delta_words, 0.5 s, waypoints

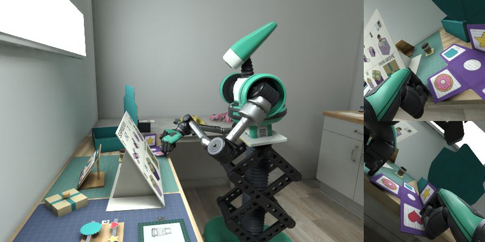R -109 443 1408, -56 81 -17, -78 -58 -23, 0, tips 21 44 80, 17 48 124, 6 44 74, -10 40 66, -22 38 59. L -79 441 1227, -15 99 -5, 82 16 54, 0, tips 21 -44 81, 17 -47 124, 6 -44 74, -10 -40 66, -22 -38 60. Base. Camera 454, 0 20 98, 100 -2 0

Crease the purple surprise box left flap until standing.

R down 6 tipaway 0t500501500i499504501m500500500r500500500l500500501 L left 4 away 8t500500500i500500500m500500500r500500500l500500501 B500500500
